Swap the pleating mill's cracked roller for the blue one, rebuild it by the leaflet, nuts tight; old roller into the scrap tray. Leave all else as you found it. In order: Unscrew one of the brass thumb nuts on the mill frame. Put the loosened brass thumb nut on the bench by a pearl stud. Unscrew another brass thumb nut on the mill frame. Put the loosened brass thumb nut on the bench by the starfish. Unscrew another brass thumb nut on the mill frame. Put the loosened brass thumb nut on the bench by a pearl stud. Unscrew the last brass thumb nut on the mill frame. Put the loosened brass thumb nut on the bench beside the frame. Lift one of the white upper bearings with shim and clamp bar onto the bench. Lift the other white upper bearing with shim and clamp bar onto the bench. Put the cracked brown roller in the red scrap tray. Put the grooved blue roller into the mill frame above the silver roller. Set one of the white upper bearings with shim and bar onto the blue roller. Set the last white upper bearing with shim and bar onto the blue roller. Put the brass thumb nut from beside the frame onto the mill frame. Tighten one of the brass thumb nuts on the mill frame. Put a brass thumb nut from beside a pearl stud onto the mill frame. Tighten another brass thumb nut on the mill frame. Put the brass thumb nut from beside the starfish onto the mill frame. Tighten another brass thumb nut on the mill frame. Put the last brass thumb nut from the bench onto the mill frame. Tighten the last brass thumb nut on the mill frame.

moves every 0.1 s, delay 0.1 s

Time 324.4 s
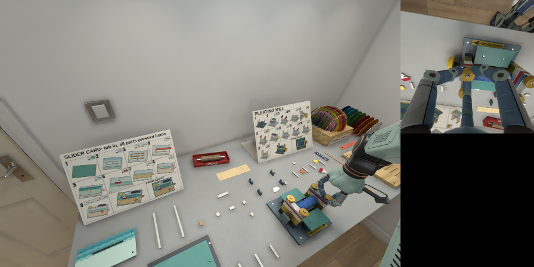C537 R624635329500600500400500508021t500482646i517509646m484509646e575524276

R500499500500554500500
R500499500500554500500
R500499500501554500500
R500499500501555500500
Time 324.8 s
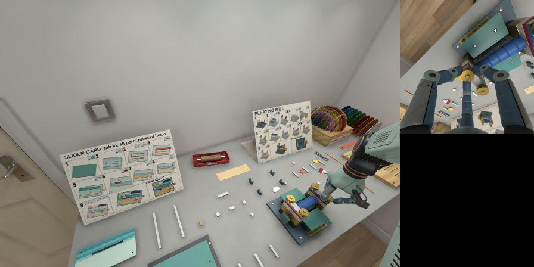C537 R624635329500600500437500577021t500482646i517509646m484509646e575524276

R500499500500555501500
R500499500500554501500
R500499500501553500500
R500499500501555500500
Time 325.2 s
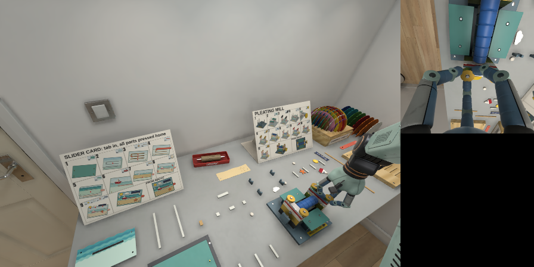C537 R624635329500600500513500599021t500482646i517509646m484509646e575524276

R500499501500555500500
R500499501500554500500
R500499500501554500500
R500499500501555500500
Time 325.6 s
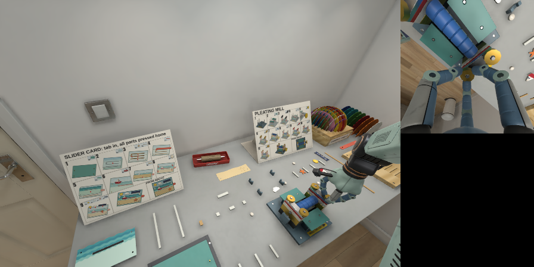C537 R624635329500600500581500559021t500482646i516509646m484508646e575524276

R500499501500554500500
R500499501500554500500
R500499500501554500500
R501499500501554500500
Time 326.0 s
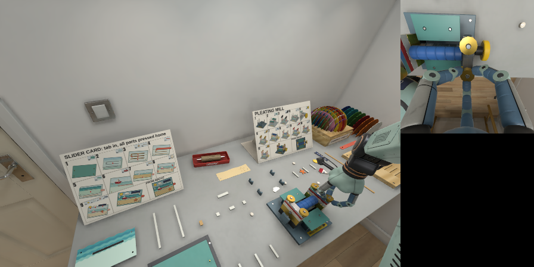C537 R624635329500600500596500472021t500482646i516509646m483508646e575524276

R501499500501555500500
R500499500500554500500
R500499500500554501500
R501499500500555500500
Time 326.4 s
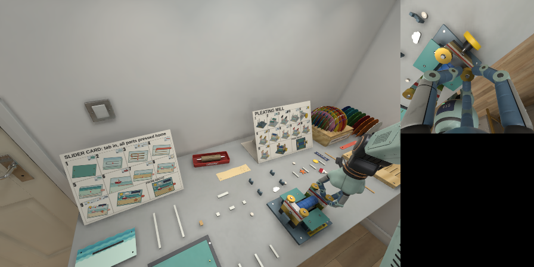C537 R624635329500600500554500416021t500482646i516509646m484508646e575524276

R501498500500555500500
R500498500501551500500m518492491
R500499500501531500500
R500499500500511500500
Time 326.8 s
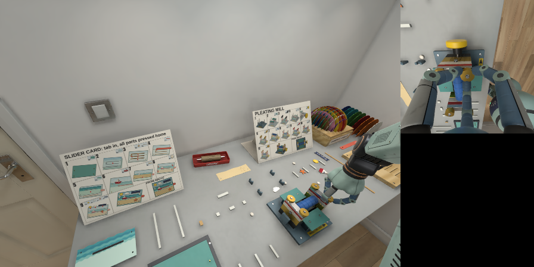C537 R624635329500600500477500403021t500482646i516509646m484509646e575524276

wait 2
Rt500511495i484493491m515493492
Rt500508496i487494493m512494494
R500498499
hold
Rt500510496i486494493m513494494
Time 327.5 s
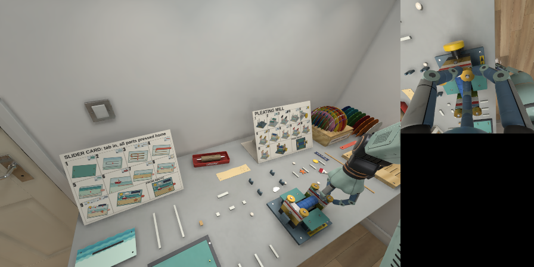C537 R624635329500600500468500405022t500482646i516509646m483509646e575524276

R501498500t500511495i484493492m515493493
Rt500513494i482492490m517492491
Ri481491489m518491490
Rt500507497i490495495m510495495
R500498499500499500500t500499500i500499500m500499500
R500498499500496500500t500497500i502501500m498501500
R500499499500493500500t500496500i504502500m497502500
R500500500500481500500t500495500i505503500m496503500
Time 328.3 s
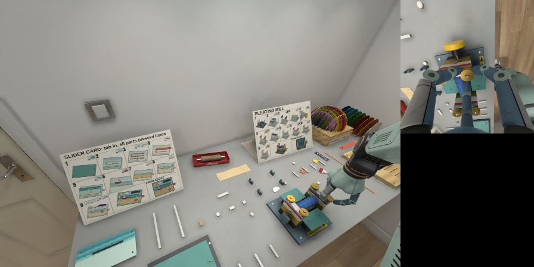C537 R624635329500600500474500404027t500479646i518510646m481510647e575524276

R500501500500462500500m496503500
R500500500500449499500t500497500m498502500
R500500500500445499500m499501500
R500500500499445500500
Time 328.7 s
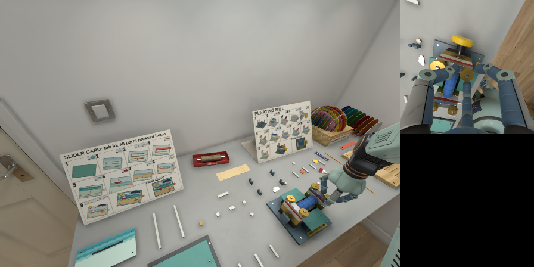C537 R624635329500600500530500405035t500475646i522513646m478513647e575524276

R500500500499445500500
R500500500500445500500
R500500500500444500500
R500500500500444500500
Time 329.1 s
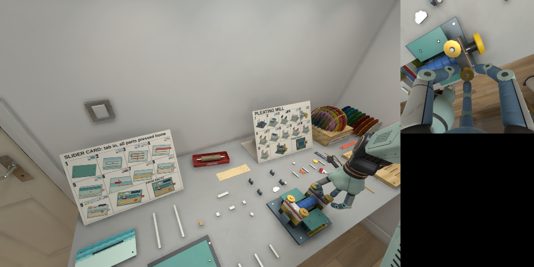C537 R624635329500600500590500457036t500474646i522513646m478513647e575524276

R500500500500444500500
R500500500500445499500
R500500500500445499500
R500500500499445500500
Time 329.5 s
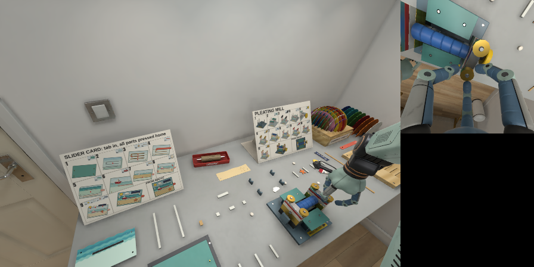C537 R624635329500600501588499548036t500474646i522513646m478513647e575524275

R500500500499445500500
R500500500500445500500
R500500500500444500500
R500500500500445499500
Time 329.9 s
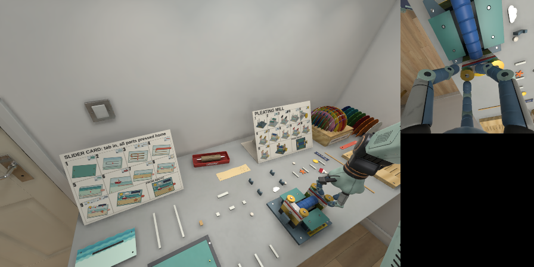C537 R624635329500600500534500594036t500474646i522513646m478513647e575524276

R500500500499445499500
R500500500499457500500
R500500500500479500500
R500500500500495500500
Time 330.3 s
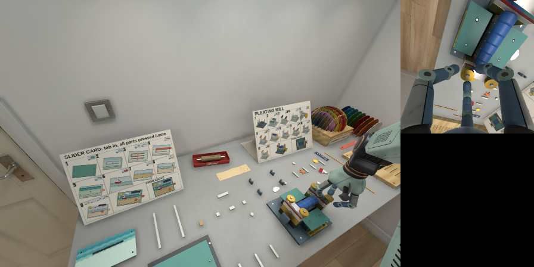C537 R624635329500600500466500594036t500474646i522513646m478513647e575524276

hold
R500500500500500500500
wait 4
R500501500
hold
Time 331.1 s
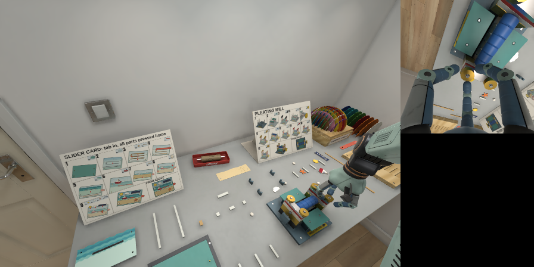C537 R624635329500600500465500594036t500474646i522513646m478513647e575524276

hold
hold
Rt500510500i491495500m505498500
hold
Rt500505500i495498500m505497500
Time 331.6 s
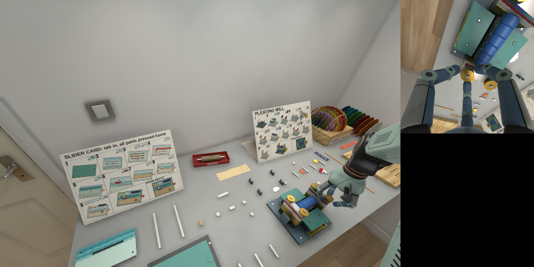C537 R624635329500600500465500594028t500479647i519511647m479512647e575524276

Rt500499500i500500499m505497500
Rt500501500i498499499m502498500
Rt500511496i487492494m510494495
Rt500518492i479488489m517490489
Rt500518491i478487487m519489488
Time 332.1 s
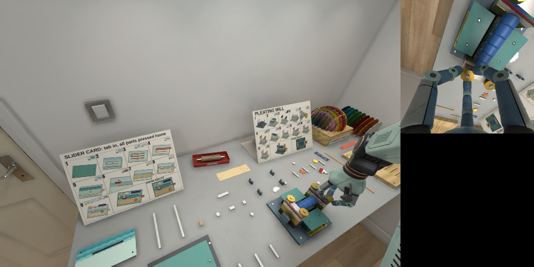C537 R624635329500600500465500594022t500481647i517509647m483510647e575524276

R500500501500505500500i479488488m518490489
R500500501500513500500t500516492
R500500500500525500500
R500500500500539500500t500518491i476486486m520489488
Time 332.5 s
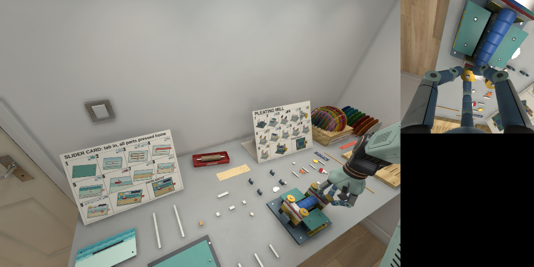C537 R624635329500600500477500597021t500482646i516509647m484509646e575524276

R500500501501548500500t500517491i478487487m519490489
R500500501501550500500t500518491i477486486m520490488
R500499501500551500500t500521489i475485483m523489485
R500500501500551500500t500522487i472483480m525487483
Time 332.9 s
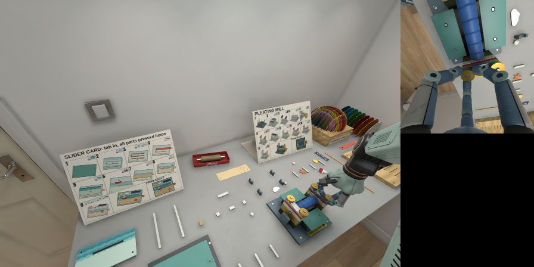C537 R624636329500600500546500589020t500482646i516509647m484509646e575524276

R500500501501551500500
R501499501501551500500i472483481
R501499501501551500500t500522488
R501499501500550500500
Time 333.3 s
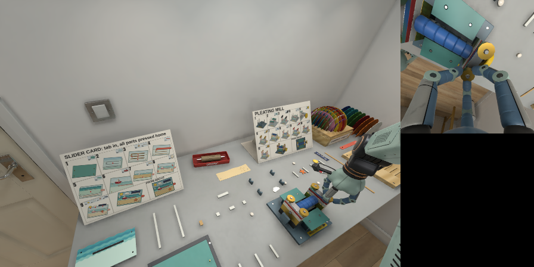C537 R624636329500600500594500533020t500482646i516509646m484508646e575524276

R501499500500546500500
R501499500500539500500
R501499500501532500500
R501499500501524500500
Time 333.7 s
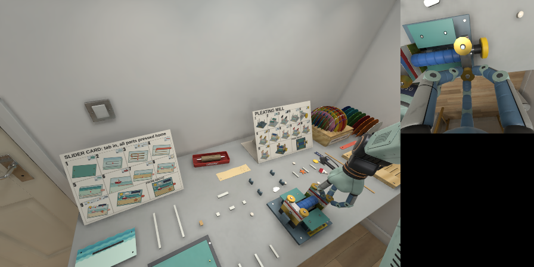C537 R624636329500600500594500465020t500482646i516509646m484508646e575524276

R501499501500520500500
R501499501500519500500
R501499500500518500500
R501499500500518500500
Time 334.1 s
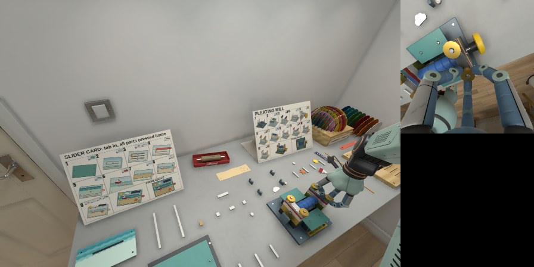C537 R623636329500600500580500439020t500482646i517507646m486511645e575524276

R501499500500518500500
R501499500500518500500i471488481m523483484
R501499500500519500500
R500499500500519500500t501522488i470492482m521481484
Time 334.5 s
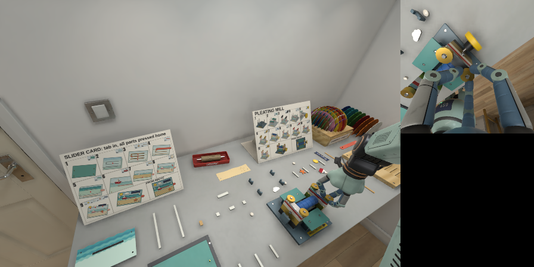C537 R624636329500600500563500422019t500483646i517503646m487513645e575524276

R500499499500518500500t501522488m521479484
R500499499500518500500t501521488i469495482m520477483
R500499499500518500500
R500499499500519500500t501521488i468496482m519475483
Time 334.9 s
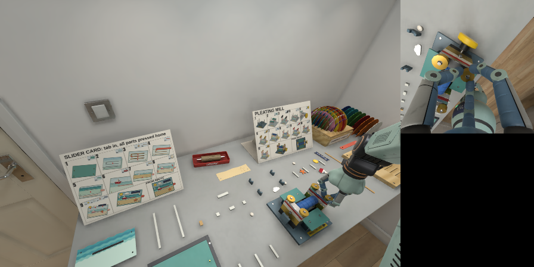C537 R624636329500600500539500408019t500483646i517503646m487514645e575524276

R500499499500519500500
R500499499500519500500t501521488i468498482m518473483
R500499499500518500500
R500499499500516500500t501521488i467500482m517471483
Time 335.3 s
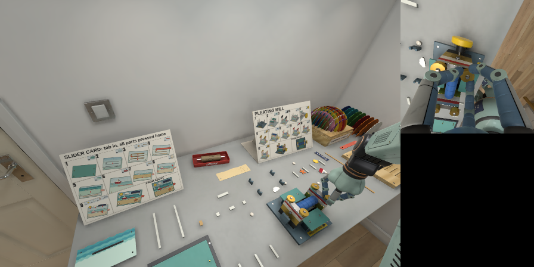C537 R624636329500600500513500401019t500483646i517502646m487515645e575524276

R499499499500514500500
R499499499500512500500t501521488i466502482m516469482
R499499499500509500500t501521488i466503482m515468482
Rt501521488i465505482m514466481
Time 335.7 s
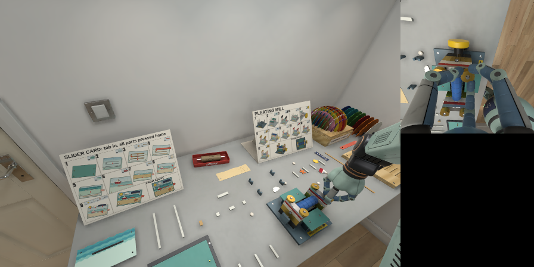C537 R624636329500600500495500400020t500483646i517501645m488516645e575524276

Rt502522488i466506482m514465481
Rt502522488i467507483
Rt502522488
Rt501511494i483501492m512482491
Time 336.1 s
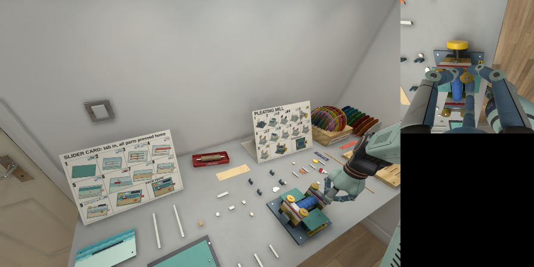C537 R624636329500600500492500400018t500484646i514501645m486516646e575524276

Rt500499500i501500500m501500500
Rt500497500i503501500m499501500
Rt500496500i503503500m496501500
R498499499t500490500i509509500m489502500
Rt500477500i520520500m478507500
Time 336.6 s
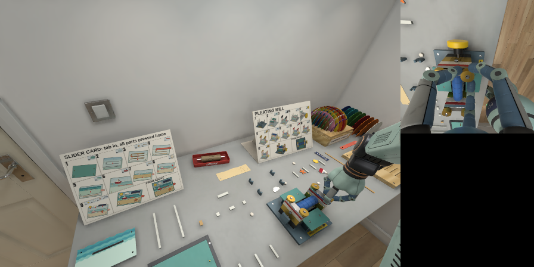C537 R624635329500600500492500400026t500480646i519501645m485518646e575524276

Ri524523499m481505500
Ri513514500m487503500
Rt500496500i503505500m495500500
Ri498499501
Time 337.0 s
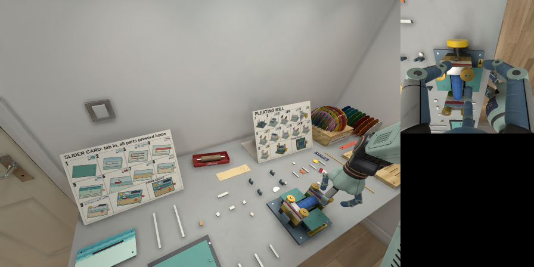C537 R624635329500600500492500400070t500458646i540522645m465522646e575524276

Ri498499501
hold
R500496500m499500500
R500489500
R500481500
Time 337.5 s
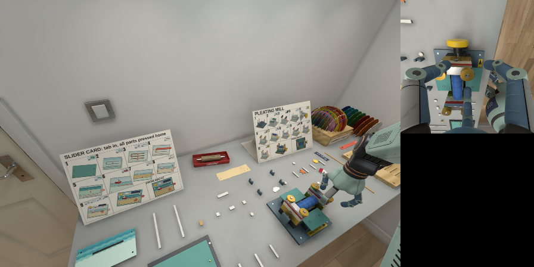C537 R624635329500600500492500400070t500457646i537522646m464522646e575524275

R500476500
R499469498
R498461495
R494457488
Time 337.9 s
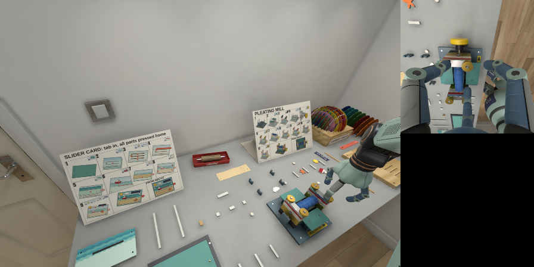C537 R624624329500600501492501400070t500457646i537522646m463522646e572521271

R490458480
R488464473
R486473470
R487481473
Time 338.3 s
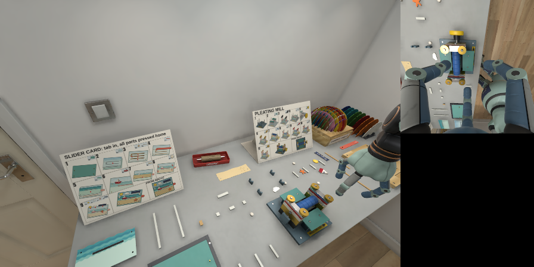C537 R620607321500600501492501400070t500457646i537522646m463522646e564515261

R490487479
R495493488
hold
hold
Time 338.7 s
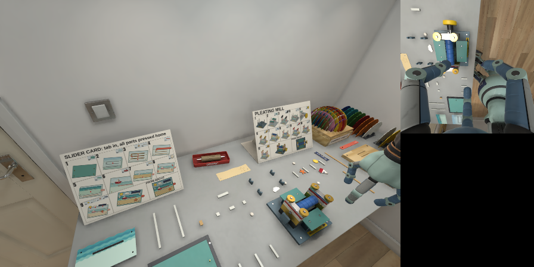C537 R616600312500600501492501400070t500457646i537522646m463522646e557512253

R500501500
hold
hold
hold
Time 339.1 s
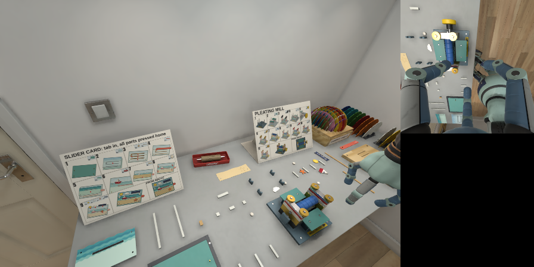C537 R616601312500600500492500400070t500457646i537522646m463522646e557512253

hold
hold
hold
hold
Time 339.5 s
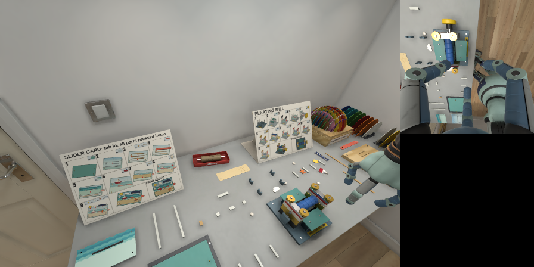C537 R616601312500600500492500400070t500457646i537522646m463522646e557512253

hold
hold
hold
hold
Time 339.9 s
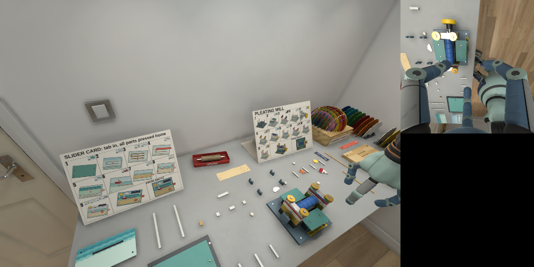C537 R616601312500600500492500400070t500457646i537522646m463522646e557512253

done
